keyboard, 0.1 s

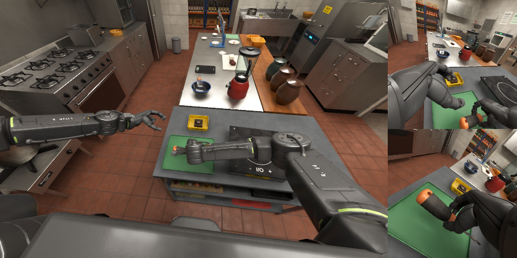R -27 596 326, -17 99 3, 10 -1 100, 20, tips 13 21 104, 20 54 105, 5 54 105, -9 35 47, -18 35 43. L -146 437 378, 80 60 -8, -10 0 -100, 53, tips 13 -7 104, 20 -72 105, 5 -73 105, -8 -34 55, -18 -33 50. Base. Head 6 52. Camera 723, 0 78 62, 100 0 0

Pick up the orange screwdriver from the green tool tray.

R> d10 r18 w3 j4 x15 L> d13 r7 s2
